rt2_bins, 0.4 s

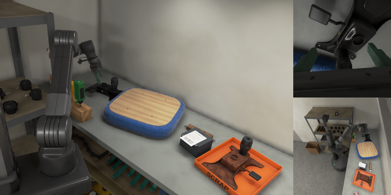R 433 580 1047, 29 -12 -95, 38 93 0, 105. Base. Camera -21 -822 1711, 45 76 -47, 88 -46 9

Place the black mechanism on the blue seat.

0 144 139 119 127 125 71 12 128 128 128
